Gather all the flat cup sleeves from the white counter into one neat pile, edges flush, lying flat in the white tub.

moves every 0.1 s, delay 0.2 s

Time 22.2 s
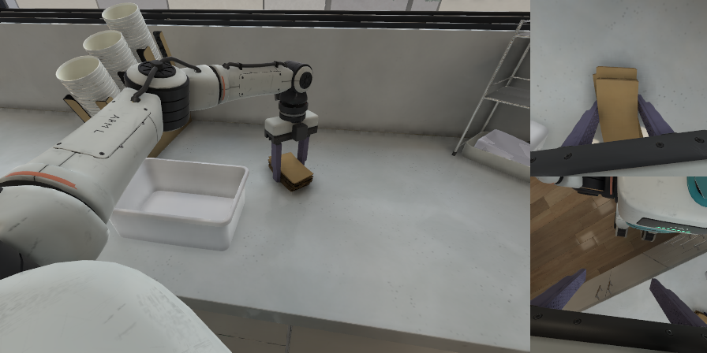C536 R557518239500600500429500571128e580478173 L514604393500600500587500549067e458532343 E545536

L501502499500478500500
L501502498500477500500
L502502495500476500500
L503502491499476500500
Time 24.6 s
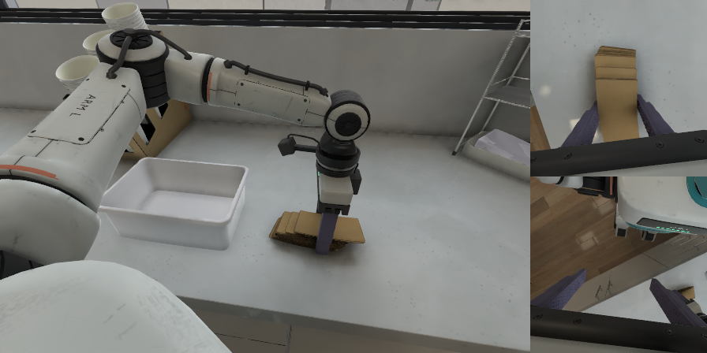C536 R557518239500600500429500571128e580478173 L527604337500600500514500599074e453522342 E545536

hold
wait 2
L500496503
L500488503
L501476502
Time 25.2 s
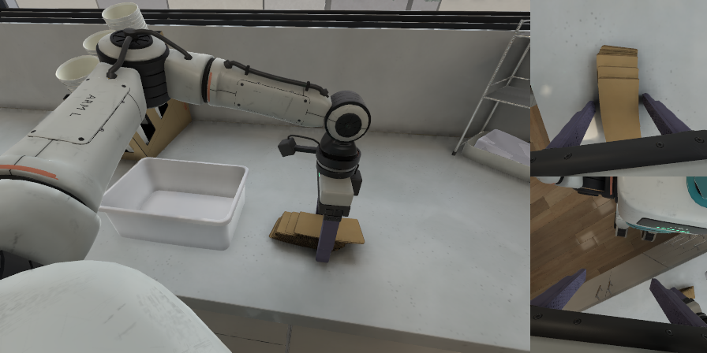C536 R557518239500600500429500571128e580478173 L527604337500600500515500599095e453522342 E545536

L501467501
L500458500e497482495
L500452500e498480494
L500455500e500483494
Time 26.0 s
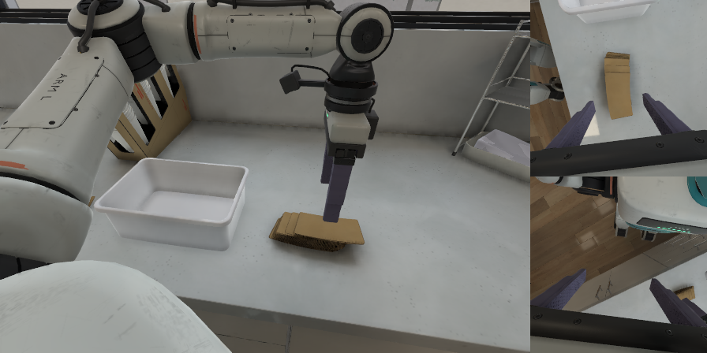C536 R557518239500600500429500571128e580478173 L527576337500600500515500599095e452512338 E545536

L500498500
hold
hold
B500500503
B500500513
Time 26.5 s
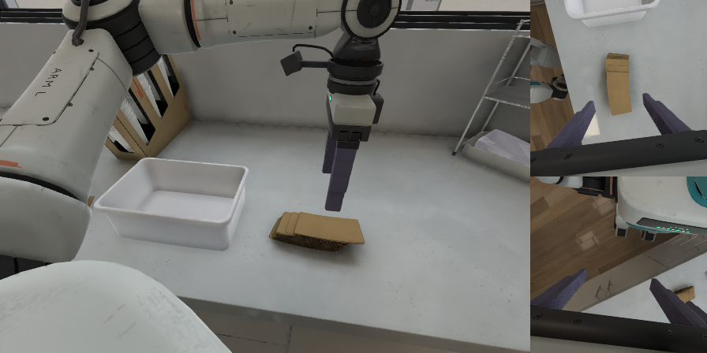C536 R557518239500600500429500571128e580478173 L527571337500600500515500599095e452510338 E545536

B500500527
L499501501 B500500540
R499500501 B500500551
L499500500 B500500560
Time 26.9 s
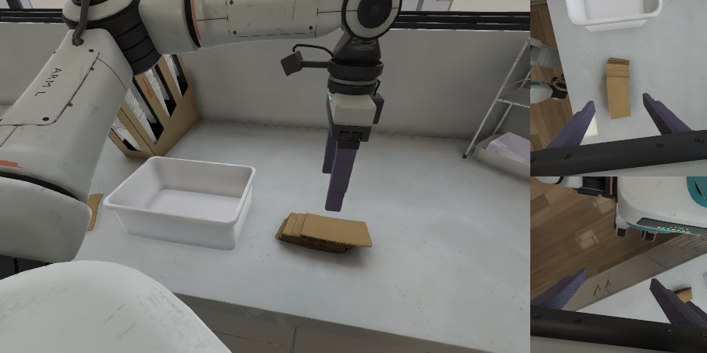C536 R557518239500600500429500571128e579478173 L527571337500600500515500599095e452510338 E545536

L499500500 B500500567
B500500570
B500500571
R500500500 B500500569
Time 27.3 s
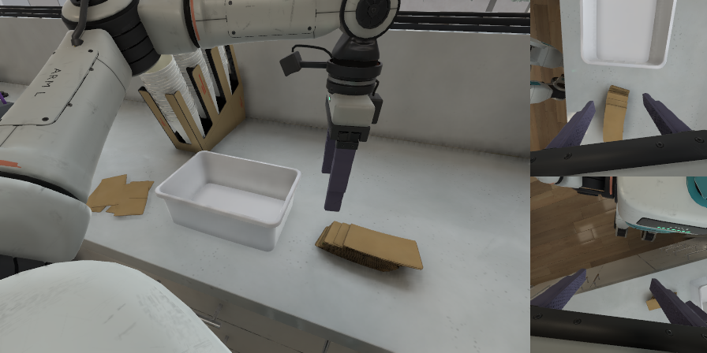C536 R557518239500600500429500571128e579478173 L526571337500600500515500599095e451510338 E545536

B500500565
B500500558
B500500548
B500500536
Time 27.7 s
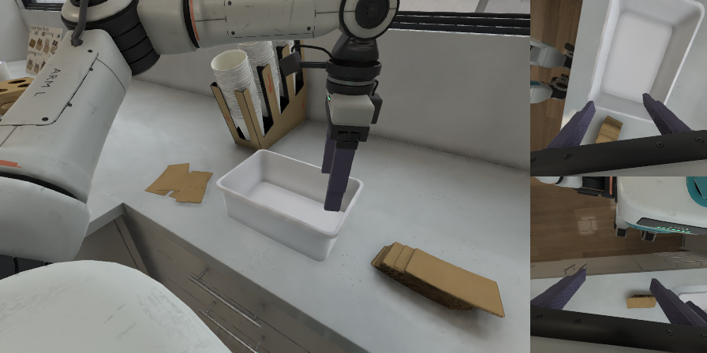C536 R557518239500600500429500571128e579478173 L526571337500600500515500599095e451510338 E545536

B500500523
L501500499 B500500510
R501500499
L501500500
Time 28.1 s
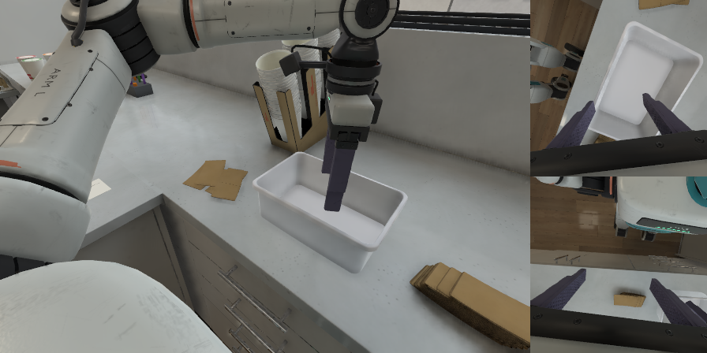C536 R557518239500600500429500571128e580478173 L526571337500600500515500599095e452510338 E545536

hold
L500500500
hold
hold
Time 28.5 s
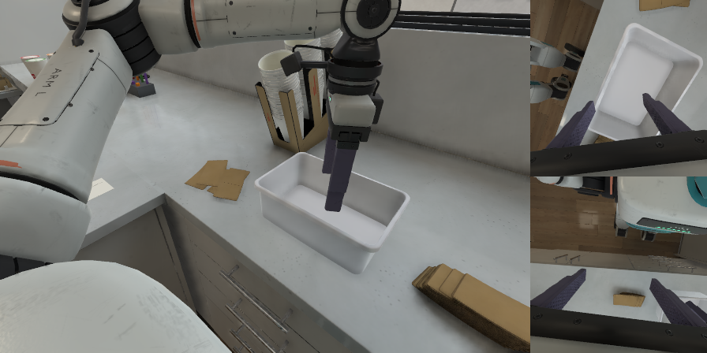C536 R557518239500600500429500571128e580478173 L527571337500600500515500599095e452510338 E545536

L499496501500499500484
L496492503500498500500
L487491509500495500500
L477492515500490500500
L468492521500484500500
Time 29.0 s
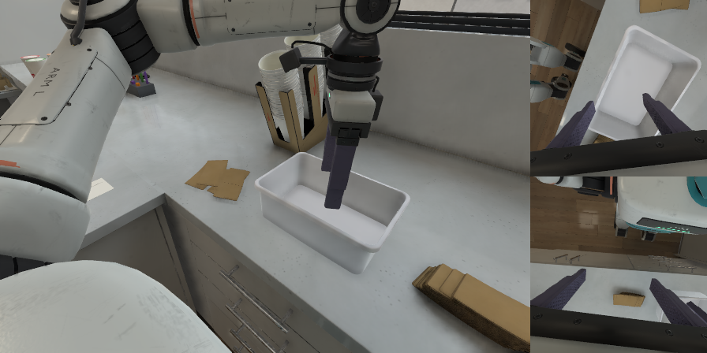C536 R557518239500600500429500571128e580478173 L526570338500600500513500599095e451510337 E545536

L463491525500479500500e469504498
L460491526500474501500e468504496
L458492527500471501500e469505495
L458495528500468501500
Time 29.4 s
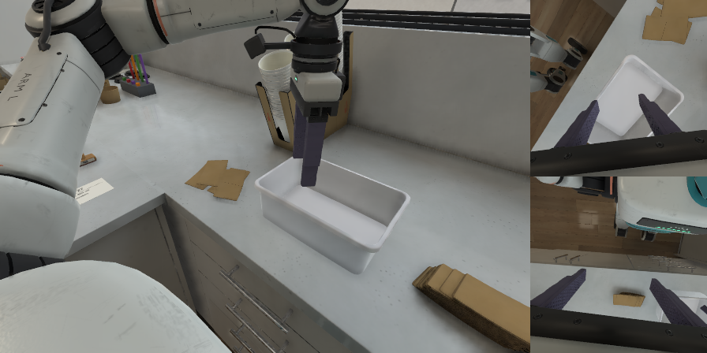C536 R557518239500600500429500571128e580478173 L513566346501600500490500599079e439511337 E545536

L458500528500466501500
L459506528500464501500
L460513527501462501500
L464523524501462501500
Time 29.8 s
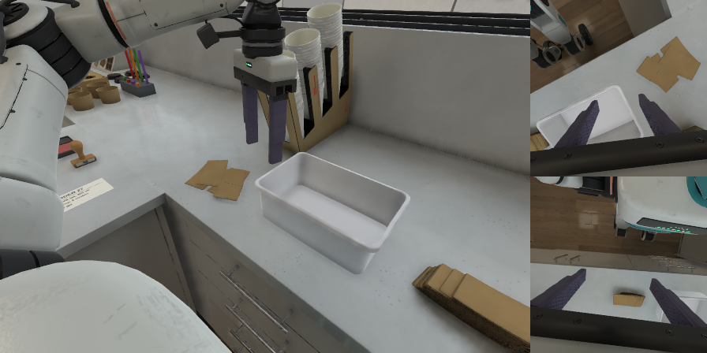C536 R557518239500600500429500571128e580478173 L494564359500600499444501583079e425516335 E545536

L469531520500465500500
L477538515500471500500e483516495
L484542510501477501500
L491538506501484501500
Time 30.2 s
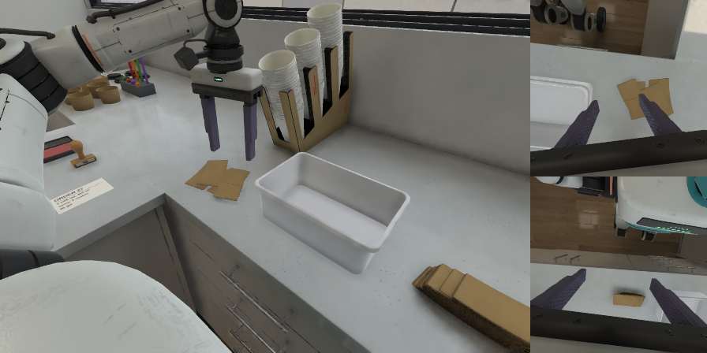C536 R557518239500600500429500571128e580478173 L478573370500600499408501538079e415525333 E545536

L496532503500490500500
L499523501500494500500
L500514500
L500506500
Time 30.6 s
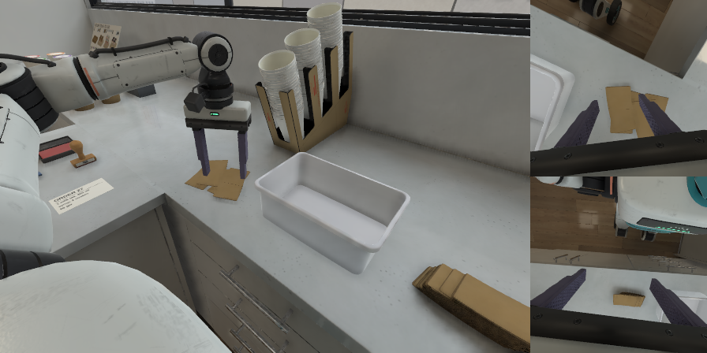C536 R557518239500600500429500571128e580478173 L473590373500600500401500512079e411530332 E545536

hold
hold
L500502501
L501506502500501501500
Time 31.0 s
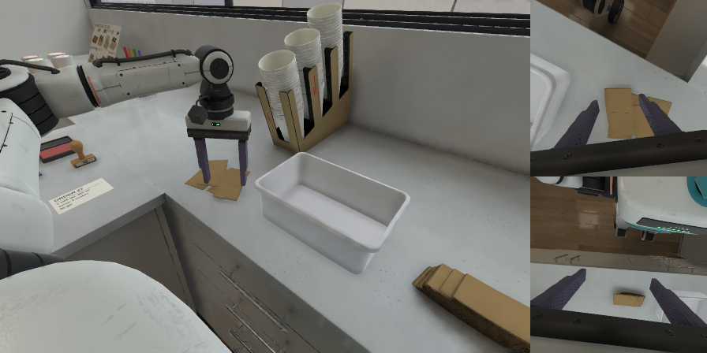C536 R557518239500600500429500571128e580478173 L473594373499600500401499510079e411531332 E545536

L500511504
L500514504500501502500
L500515503
L500514502
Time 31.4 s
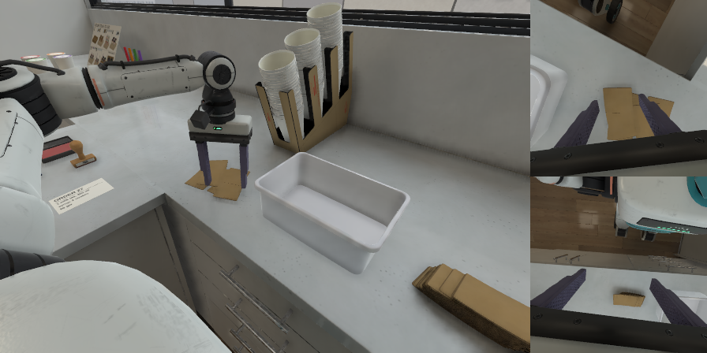C536 R557518239500600500429500571128e580478173 L473598374498600500401498511079e411531333 E545536

L500512500
L500508500
L500505500
L500503500
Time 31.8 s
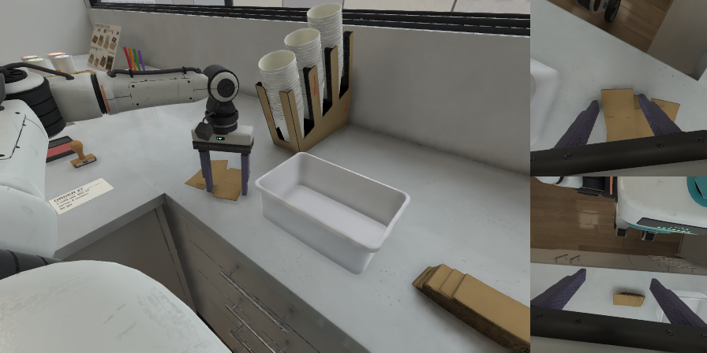C536 R557518239500600500429500571128e580478173 L473603374497600500401497512079e413532333 E545536

L500503500
hold
hold
L500503500500501501483
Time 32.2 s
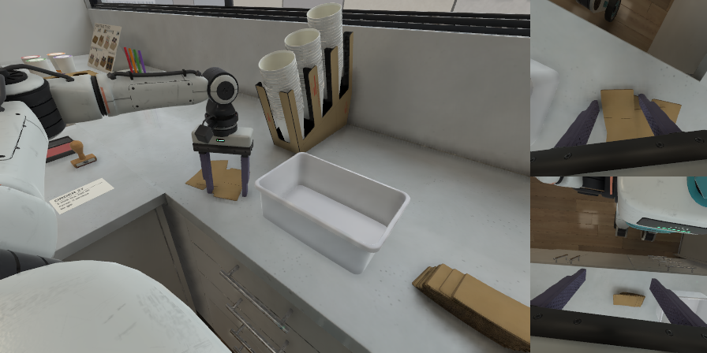C536 R557518239500600500429500571128e580478173 L473604375498600500401498512079e412533333 E545536

hold
hold
hold
hold
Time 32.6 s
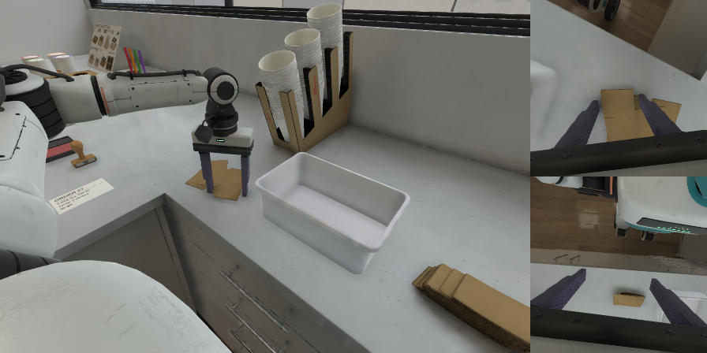C536 R557518239500600500429500571128e580478173 L473604375498600500401498512079e412533333 E545536

hold
L500501500
L500498500
L500492499
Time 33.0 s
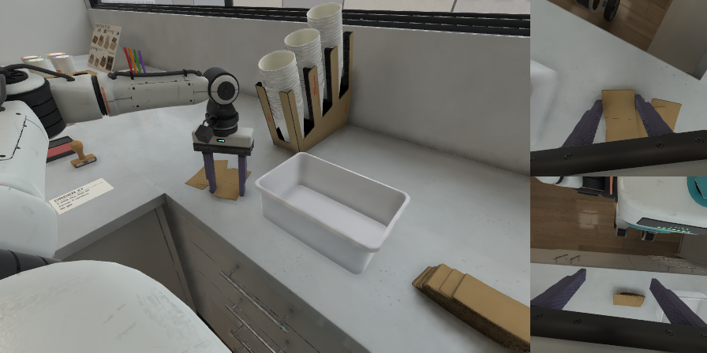C536 R557518239500600500429500571128e580478173 L473604375497600500401497512065e413532334 E545536

L500486499
L500488500
L500494501
hold
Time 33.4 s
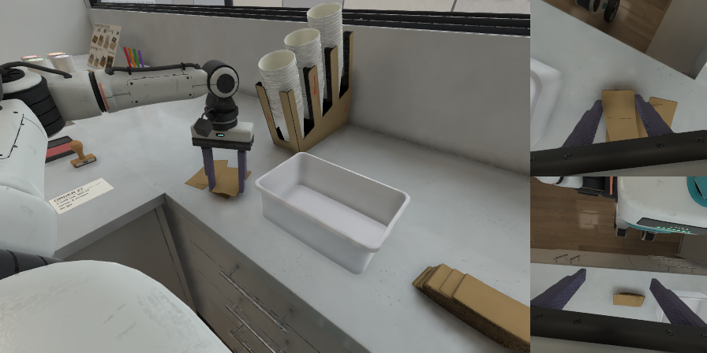C536 R557518239500600500429500571128e580478173 L473600374497600500401497512065e412532333 E545536

hold
L500494499500501500500
L501486499500503500500
L503475498500506500500
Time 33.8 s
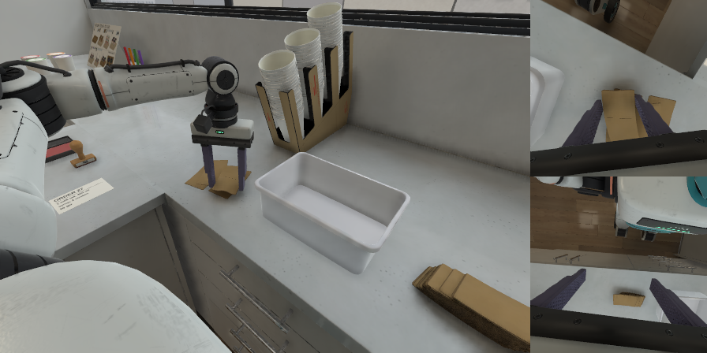C536 R557518239500600500429500571128e580478173 L473599375497600500401497513065e413532333 E545536

L507465496500509500500
L515456490500514500500
L523452485500518500500
L531454479500522500500
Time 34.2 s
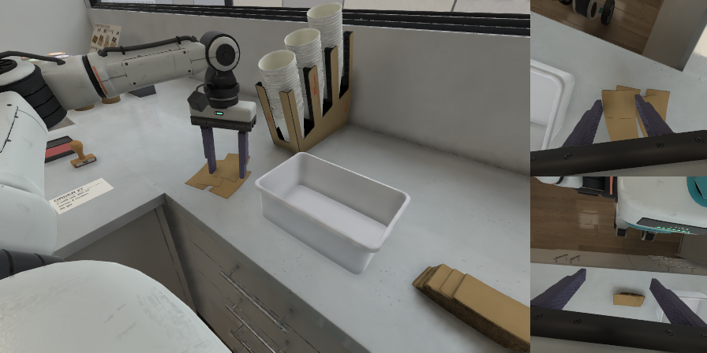C536 R557518239500600500429500571128e580478173 L476586373497600501403497524065e413529333 E545536

L537459475499524500500
L542465472499525500500e530474504
L546472469499525500500e533473502
L548478467499526500500e536476501
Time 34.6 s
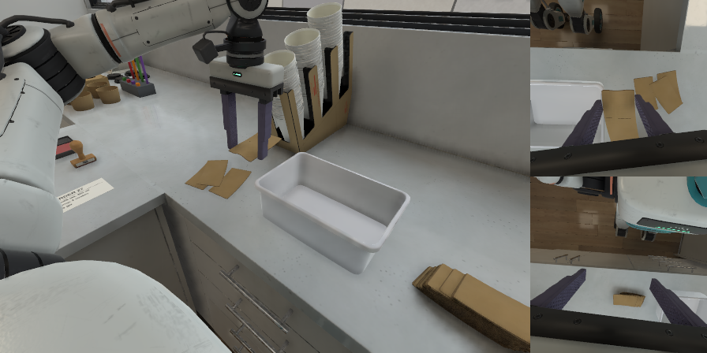C536 R557518239500600500429500571128e580478173 L490566363498600501417498556065e423520336 E545536

L549482467499526499500e538480500
L550487467499526499500e540484499
L551492466500526499500e543487498
L552496465500526499500e544489496
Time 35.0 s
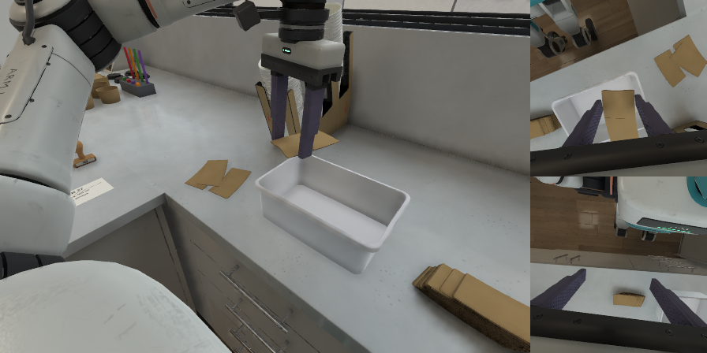C536 R557518239500600500429500571128e579478173 L512556348498600501446498584065e439509336 E545536

L552500465499526499500e546492494
L551504466499526499500e547496492
L551508466499526499500e547500489
L550512467499526499500e548503487
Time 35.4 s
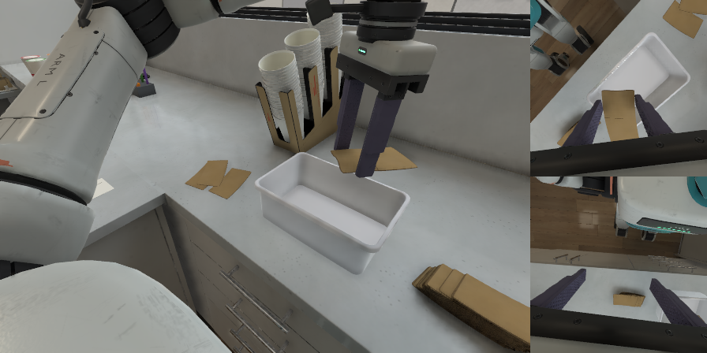C536 R557518239500600500429500571128e580478173 L535555333499600501484499599065e460504334 E545536

L549517467500527499500e547506485
L548523468500527499500
L545528470500526499500
L541536474500525499500
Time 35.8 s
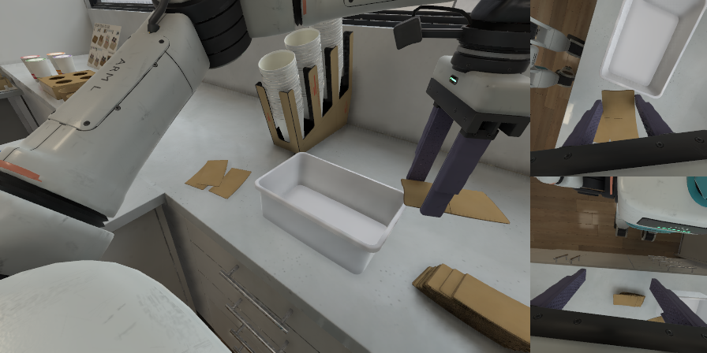C536 R557518239500600500429500571128e580478173 L557562317499600500526500597065e482505328 E545536

L536543477500524499500
L527546483500520499500e524523490
L517545490500516499500e515520495
L508537496500511499500
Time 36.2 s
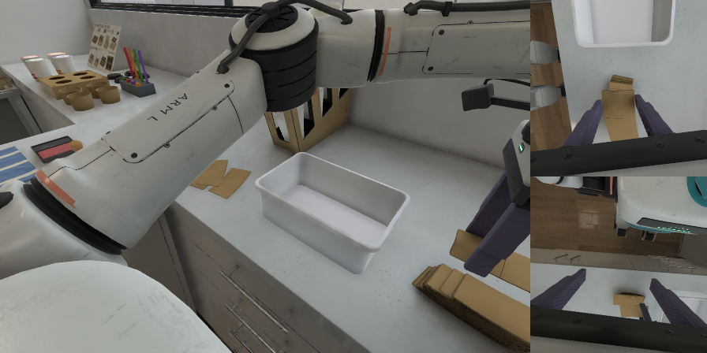C536 R557518239500600500429500571128e579478173 L574579305499600500560501580065e500515320 E545536

L503528499500506499500
L501518501
L500510501500500499515
L500505501
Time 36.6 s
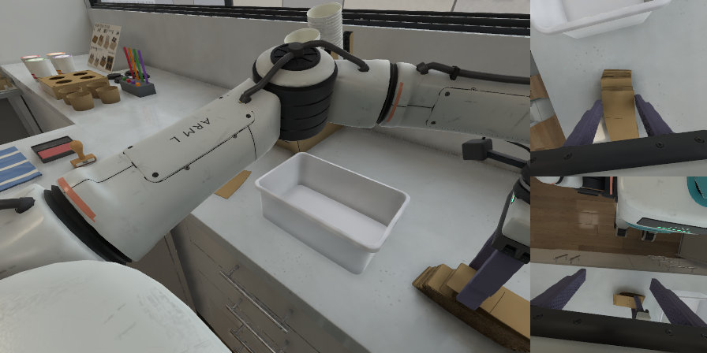C536 R557518239500600500429500571128e580478173 L578594303499600500571501570065e505523319 E545536

L500502501500500500500
hold
hold
hold
